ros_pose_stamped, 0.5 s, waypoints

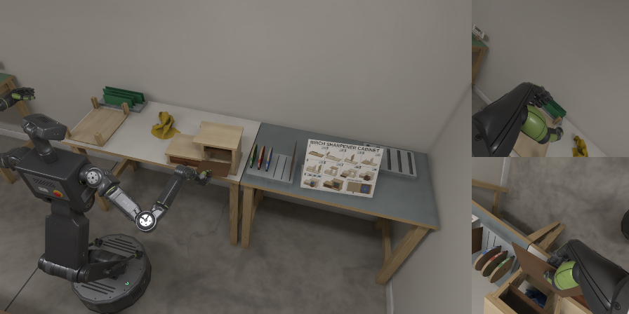R 358 -660 181, 94 -26 -24, -29 -20 -94, 0, tips 15 38 123, 20 52 125, 5 51 124, -13 49 121, -27 50 108. L 398 407 460, 67 -69 -26, -72 -70 -2, 60, tips 15 -10 124, 21 -85 126, 4 -84 126, -13 -85 122, -28 -87 109. Base. Camera -750 -1118 1528, 67 19 -71, 28 -96 1
right_pose: {position: {x: 0.3583, y: -0.6604, z: 0.1808}, orientation: {x: -0.556, y: 0.556, z: -0.540, w: 0.302}}
right_gripper: {position: 0.0000}
right_thumb: {thumb_x: 0.0147, thumb_y: 0.0385, thumb_z: 0.1234}
right_index: {index_x: 0.0204, index_y: 0.0524, index_z: 0.1248}
right_middle: {middle_x: 0.0047, middle_y: 0.0512, middle_z: 0.1242}
right_ring: {ring_x: -0.0126, ring_y: 0.0488, ring_z: 0.1212}
right_little: {little_x: -0.0269, little_y: 0.0505, little_z: 0.1082}
left_pose: {position: {x: 0.3981, y: 0.4065, z: 0.4601}, orientation: {x: 0.730, y: -0.315, z: 0.561, w: 0.231}}
left_gripper: {position: 0.0597}
left_thumb: {thumb_x: 0.0152, thumb_y: -0.0099, thumb_z: 0.1243}
left_index: {index_x: 0.0212, index_y: -0.0847, index_z: 0.1258}
left_middle: {middle_x: 0.0042, middle_y: -0.0844, middle_z: 0.1256}
left_ring: {ring_x: -0.0127, ring_y: -0.0849, ring_z: 0.1220}
left_little: {little_x: -0.0277, little_y: -0.0867, little_z: 0.1088}
base: {forward: 0.0000, left: 0.0000, turn_left: 0.000}

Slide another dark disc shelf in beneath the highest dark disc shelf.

right_pose: {position: {x: 0.3615, y: -0.6600, z: 0.1963}, orientation: {x: -0.582, y: 0.557, z: -0.527, w: 0.270}}
right_thumb: {thumb_x: 0.0183, thumb_y: 0.0685, thumb_z: 0.1077}
right_index: {index_x: 0.0192, index_y: 0.0330, index_z: 0.1147}
right_middle: {middle_x: 0.0046, middle_y: 0.0446, middle_z: 0.1209}
right_ring: {ring_x: -0.0116, ring_y: 0.0461, ring_z: 0.1195}
right_little: {little_x: -0.0269, little_y: 0.0503, little_z: 0.1082}
left_pose: {position: {x: 0.3983, y: 0.4067, z: 0.4600}, orientation: {x: 0.730, y: -0.315, z: 0.561, w: 0.231}}
left_gripper: {position: 0.0598}
left_thumb: {thumb_x: 0.0152, thumb_y: -0.0096, thumb_z: 0.1243}
left_middle: {middle_x: 0.0043, middle_y: -0.0851, middle_z: 0.1256}
left_ring: {ring_x: -0.0127, ring_y: -0.0851, ring_z: 0.1220}
left_little: {little_x: -0.0278, little_y: -0.0866, little_z: 0.1088}
base: {forward: -0.0001, left: 0.0000, turn_left: 0.000}
